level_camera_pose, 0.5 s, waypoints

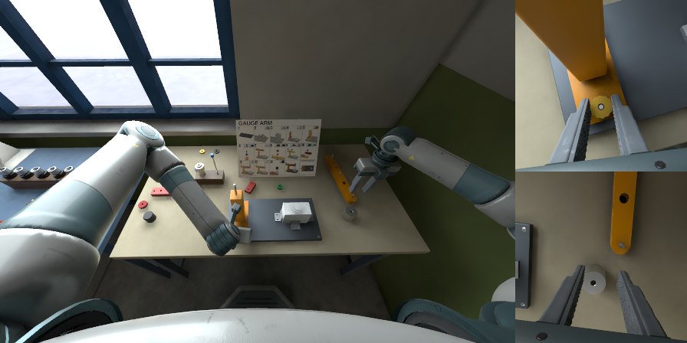R 420 596 401, 0 100 0, 100 0 2, 46. L -76 700 268, 6 90 42, 99 -1 -13, 29. Base. Head 0 50. Camera 737, 0 77 64, 100 0 0
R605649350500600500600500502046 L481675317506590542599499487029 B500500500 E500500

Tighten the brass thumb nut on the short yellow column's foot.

R605649350500600500600500503046 L481675317540591515534500406000
